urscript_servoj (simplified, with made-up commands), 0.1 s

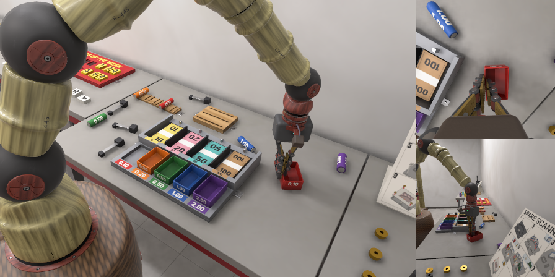R joints 5 22 29 85 0 44 -63, 635 -55 28, 0 0 -100, 85 -53 0, 2. Torso joints 191. Base. Camera 93 -507 630, 43 68 -60, 86 -51 4
servoj([0.0921, 0.3758, 0.5002, 1.4853, -0.0015, 0.7713, -1.1065])
rq_move(251)
set_torso([0.191])
set_base([0.000, 0.000, 0.0000])

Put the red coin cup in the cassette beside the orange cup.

servoj([0.0925, 0.3718, 0.4972, 1.4856, -0.0010, 0.7772, -1.1072])
rq_move(255)
set_base([0.000, 0.000, 0.0001])
